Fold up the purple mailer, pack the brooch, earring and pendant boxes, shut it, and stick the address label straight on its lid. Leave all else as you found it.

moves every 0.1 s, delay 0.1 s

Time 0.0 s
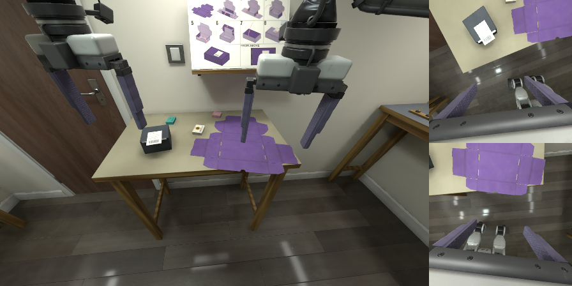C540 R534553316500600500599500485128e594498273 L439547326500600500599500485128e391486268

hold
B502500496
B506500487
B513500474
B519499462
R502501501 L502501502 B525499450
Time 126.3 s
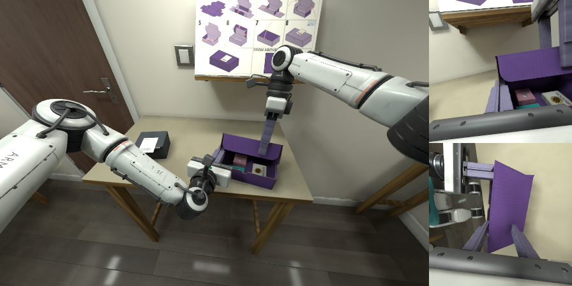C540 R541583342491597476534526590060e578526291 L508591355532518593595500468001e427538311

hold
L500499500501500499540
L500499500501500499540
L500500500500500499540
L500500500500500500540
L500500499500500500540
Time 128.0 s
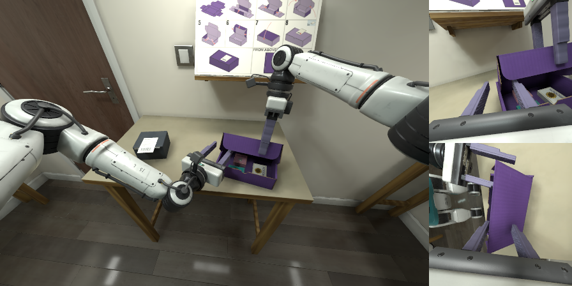C540 R541583343491597476534526590060e578526290 L508591355552517584585499447060e416537308

L478497481496523504500e430502458
Re500499500 L465491488499510502500e441511455
R500503497503500498500 L457489493504501504500e453510456
R499507492509499496500 L455490494509497509500e462502459
R499511488514499495500 L455493493512497515500e470500460
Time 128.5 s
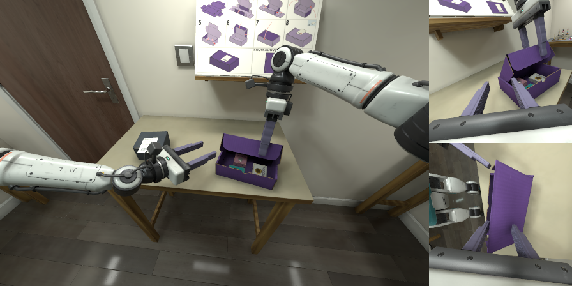C540 R541583342493598480534521591060e580525290 L492587348569522568569506428060e382538286

R499515488518500493500 L450494491517497521500e469503451
R497519490522500492500 L445495489520498527500e470505443
R497521492523499492500 L443497488522498530500
R497519493519499493500 L445497488523499530500
R497511493506500498500 L446499490522498531500
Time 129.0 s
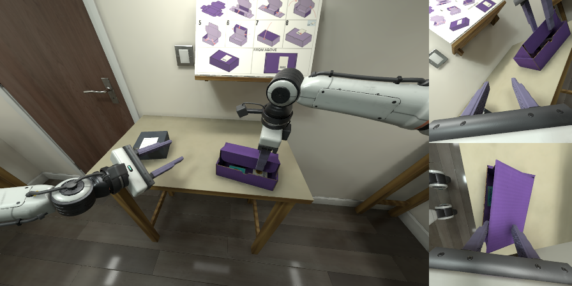C540 R540592337507598519533479592060e597523283 L463584342555525580556559442060e366539258

R497504494493500503500 L447503492521498531500
R498501495488500505500 L451507495521498530500
R498502495487499505500 L454513499520497529500e499494481
R498504494487499505500 L457518503518496527500e500492499
R498505494487500504500 L465519505516497524500e500495508
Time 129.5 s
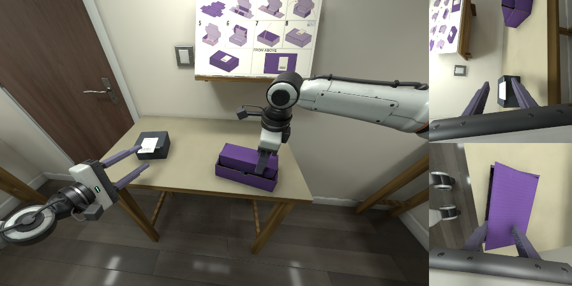C540 R539593335503599510534489593064e597524283 L436588339538518591512596475060e362539234

R497507493486500504500 L481511503509498514500e500500507
R497508493485500505500 L495503501503499504500e500500503
R497511492483500506504 L500500501
R497514492482499507500
R497518492483499506490
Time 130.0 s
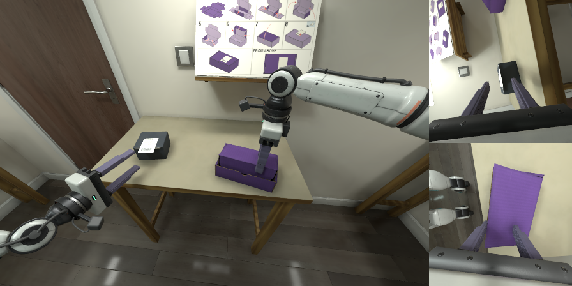C540 R539592335498600495535506594068e594526285 L428592340533513593495599487060e362538237

R498521493485499505500
R498522493
hold
hold
hold
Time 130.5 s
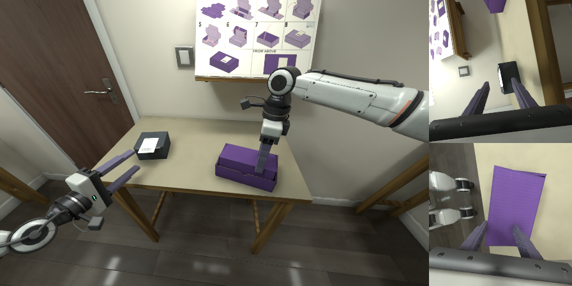C540 R539592335496600491534510593069e593527286 L428592340533513593496599487060e362538237

hold
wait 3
L500502503
L500503505
hold
hold
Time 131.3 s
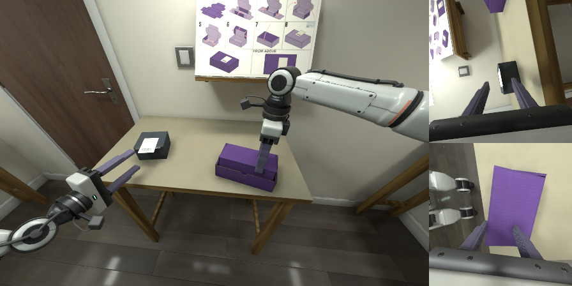C540 R539592335496600491534510593068e593527287 L428592341533513593496599487060e362538237

L501501502
hold
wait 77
R499509496494500502500
R500501498498500501500
R499497498496500502500
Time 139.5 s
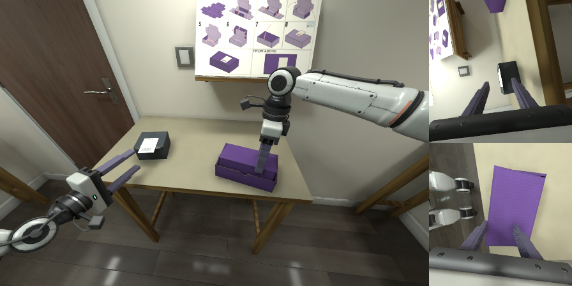C540 R539592334497600492535509593068e593527286 L428592341533514593496599487060e362538237

R498498496492499503500
R498499494490499504500
R498499493491499504500
R498500495493500502500
hold
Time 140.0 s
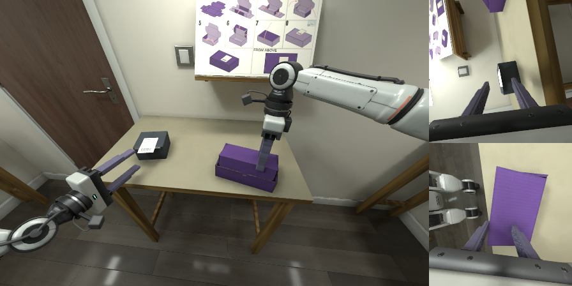C540 R539589333494599484534517593060e591527286 L428592340533514593496599487060e362538236

hold
hold
R499503498498499501516
hold
hold
hold
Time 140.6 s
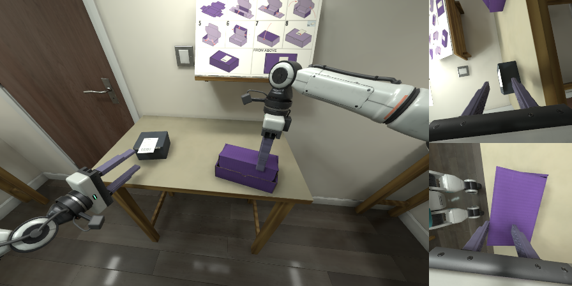C540 R539589332494598483534518592060e591527286 L428592340533514593496599487060e362538237

hold
R499501499498500501500
R499500497
R498499495
R498499495
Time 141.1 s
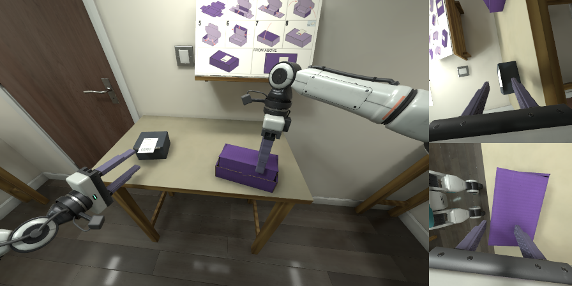C540 R538590332493598481533520592076e590528286 L428592340533514593496599487060e362538236

R499500497
R499503498
R499506498
R499509498
R499509498
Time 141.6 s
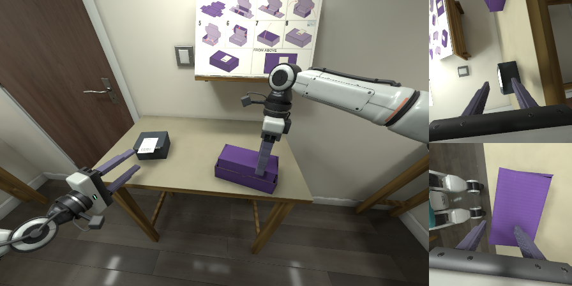C540 R538591330493598481533521592076e591528286 L428592340533514593496599487060e362538237

R500509498
R500509499
R500508499
R500507499
R500506500
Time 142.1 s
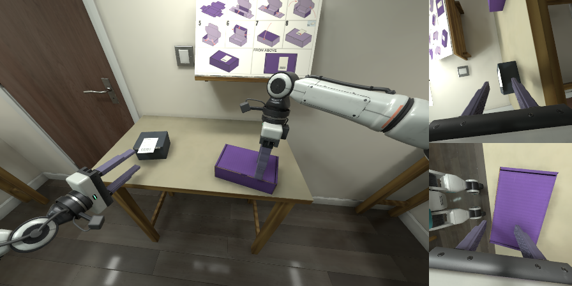C540 R537595329493598481533520592076e592531286 L428593340533514593496599487060e362538237

R500506500
hold
L500501501
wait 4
L500500500
L500500499
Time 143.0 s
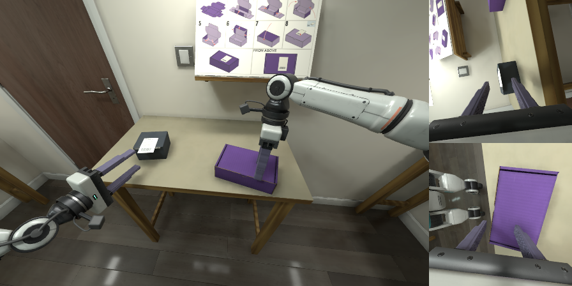C540 R537595330493598482533519592075e592531286 L428593341533514593496599487060e362538237

L500500499
hold
hold
R500495499e499494500 L502501507500500500466
R500484500499500501500 L505502513
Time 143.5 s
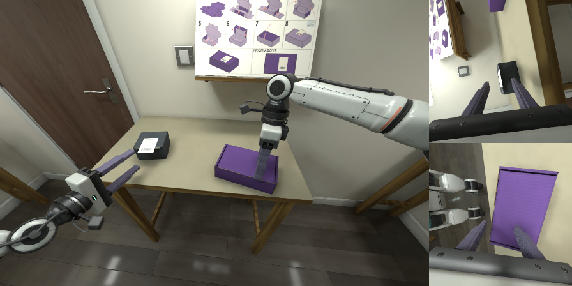C540 R537595330493598482533519592075e592531286 L428592340533514593496599487060e362538236

R500476507503501501500 L506502515
R500475514507501500500 L505502515
R501479523512501500500 L505502515
R500481531517502501500 L505502515
R501483535520502501500 L505502514
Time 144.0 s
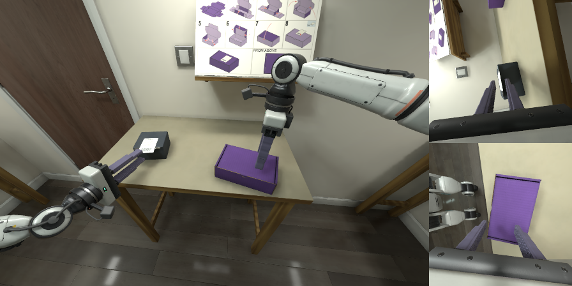C540 R538585335493599492534510593076e593525285 L431594348533514593496599487026e363540245

R501484534520502500500e507489494 L505502513
R500490521513501500500 L503502508
R500497507
hold
hold
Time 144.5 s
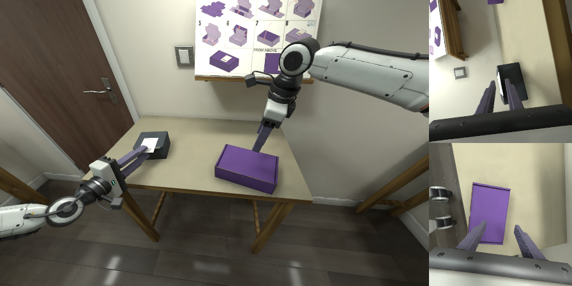C540 R538578348492598518537486592076e595521283 L433594353533514593496599487026e364541251

R500500500
hold
L500500499
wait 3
R500500500500500500460 L500500500500500500474
R500500500500500500460
R500500500500500500460
